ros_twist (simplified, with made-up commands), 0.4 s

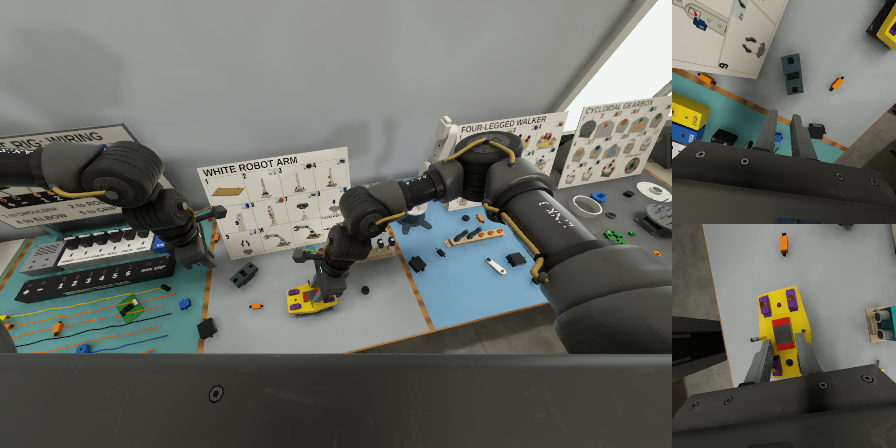R 319 53 881, -19 38 -91, 97 24 -10, 31. L 378 326 947, 0 0 -100, -89 -46 0, 19. Base. Head 0 55. Camera 123 1 1475, 57 0 -82, 0 -100 0

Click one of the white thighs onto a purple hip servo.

right_twist: {linear: {x: -0.001, y: -0.001, z: 0.088}, angular: {x: 0.00, y: 0.00, z: 0.00}}
right_gripper: {position: 0.031}
left_twist: {linear: {x: 0.000, y: 0.000, z: 0.000}, angular: {x: 0.00, y: 0.00, z: 0.00}}
left_gripper: {position: 0.019}
cmd_vel: {linear: {x: 0.000, y: 0.000}, angular: {z: 0.000}}
head: {pan: 0.00, tilt: 0.00}
